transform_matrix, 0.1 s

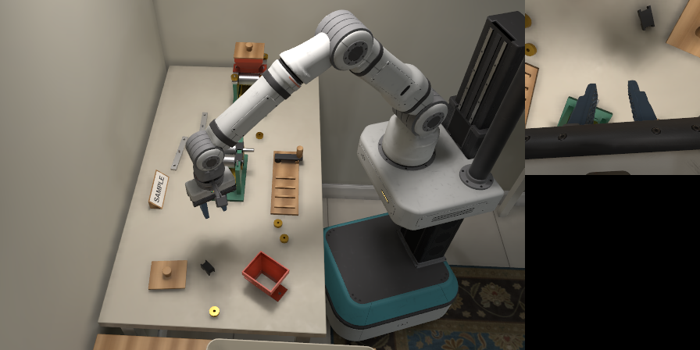R 646 81 139, -1 0 -100, 98 22 -1, 38. Base. Camera 711 799 1142, -16 -61 -77, -96 26 -1
matrix: -0.217 0.976 -0.012 0.646 0.976 0.217 -0.004 0.081 -0.001 -0.013 -1.000 0.139; gripper: 0.038
base: 0.000 0.000 0.000

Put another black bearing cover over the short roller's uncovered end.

matrix: -0.342 0.939 -0.011 0.673 0.940 0.342 -0.005 0.130 -0.001 -0.012 -1.000 0.108
